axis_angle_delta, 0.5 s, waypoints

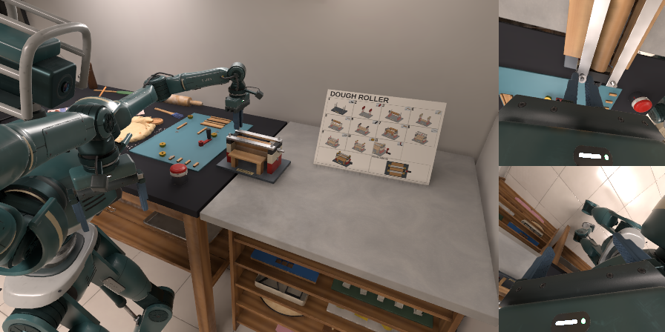R 199 -121 1133, 0 -1 -100, -84 -54 0, 110. L 450 516 1046, 0 0 -100, -49 -87 0, 14. Base. Camera 469 -648 1573, 2 85 -52, 100 -2 0

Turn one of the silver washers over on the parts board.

right position: 0.1 0.0 0.0; rotation: 0.91 0.41 0.07 0.2
left position: 0.0 0.0 -0.3; rotation: -0.28 -0.12 0.95 0.8; gripper: 0.7
base: 0.0 0.0 0.0
